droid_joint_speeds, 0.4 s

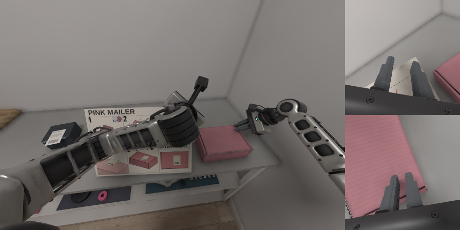R joints 40 38 -29 80 71 -79 -85, 549 -232 121, 26 48 -84, 93 11 35, 12. L joints 50 13 -64 128 -8 -109 25, 455 24 300, 91 -2 -42, -27 -80 -54, 29. Torso joints 465. Base. Head 10 42. Camera 122 15 544, 73 13 -67, 17 -98 0

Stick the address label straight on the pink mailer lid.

[0.16, -0.12, 0.07, -0.45, 0.17, 0.00, -0.27, 0.89, 0.05, 0.82, 0.67, 0.34, 0.91, 0.44, -0.56, 0.74, -0.001, 0.000, 0.000, 0.000, 0.00, 0.00]
